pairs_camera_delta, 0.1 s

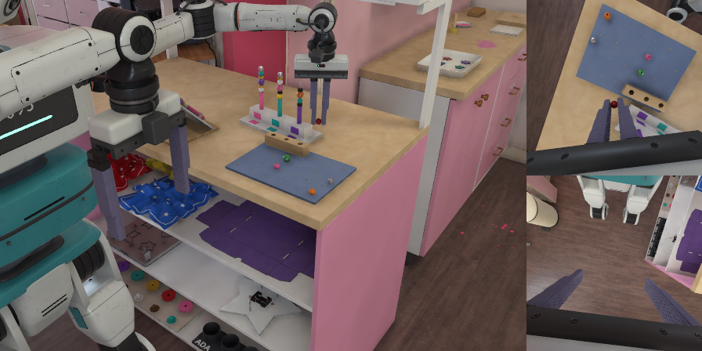R -169 47 749, 1 85 52, 55 -44 71, 128. L 144 -147 1290, 2 85 52, -100 -3 9, 14. Base. Camera 665, -1 -85 -52

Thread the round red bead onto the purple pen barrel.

R: position x=+0 y=+0 z=+0 | L: position x=-13 y=-46 z=+14 rotation rx=+0.1 ry=-0.1 rz=+0.1 grip=-2 | base forward=+0 left=+0 turn_left=+0.0
